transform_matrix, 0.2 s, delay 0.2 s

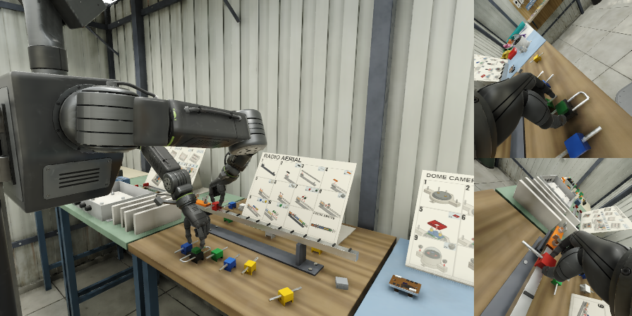R 562 43 116, 0 1 -100, 0 100 1, 9, tips 14 25 104, 14 56 105, 6 37 53, -9 36 47, -18 36 43. L 374 -51 58, 0 0 -100, -1 100 0, 25, tips 12 -13 104, 12 -66 105, 6 -36 62, -8 -34 55, -18 -33 50. Base. Camera -132 -663 454, 74 65 -17, 66 -75 -1
right matrix: -1.000 0.000 0.003 0.562 0.000 1.000 0.008 0.043 -0.003 0.008 -1.000 0.116; gripper: 0.009; thumb: 0.014 0.025 0.104; index: 0.014 0.056 0.105; middle: 0.006 0.037 0.053; ring: -0.009 0.036 0.047; little: -0.018 0.036 0.043
left matrix: -1.000 -0.011 -0.002 0.374 -0.011 1.000 0.000 -0.051 0.002 0.000 -1.000 0.058; gripper: 0.025; thumb: 0.012 -0.013 0.104; index: 0.012 -0.066 0.105; middle: 0.006 -0.036 0.062; ring: -0.008 -0.034 0.055; little: -0.018 -0.033 0.050
base: 0.000 0.000 0.000

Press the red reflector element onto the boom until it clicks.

right matrix: -1.000 0.000 0.003 0.562 0.000 1.000 0.008 0.043 -0.003 0.008 -1.000 0.112; gripper: 0.000; thumb: 0.016 0.042 0.099; index: 0.016 0.039 0.100; middle: 0.006 0.038 0.053; little: -0.018 0.035 0.043
left matrix: -1.000 -0.011 -0.002 0.373 -0.011 1.000 0.000 -0.051 0.002 0.000 -1.000 0.058; gripper: 0.026; thumb: 0.013 -0.013 0.104; index: 0.012 -0.066 0.106; ring: -0.008 -0.034 0.054
